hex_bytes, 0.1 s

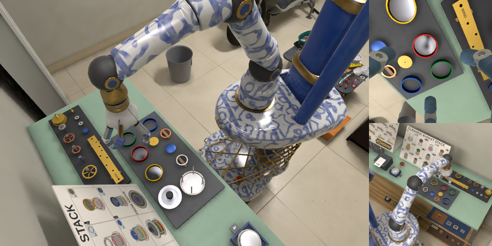R -184 592 360, -3 100 -2, -93 -2 37, 88, tips 0 -56 147, 43 25 147, -43 25 147. Camera 737, -2 83 56, 100 3 0

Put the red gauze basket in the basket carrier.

8018058118037F6800745800821800800800800800800800
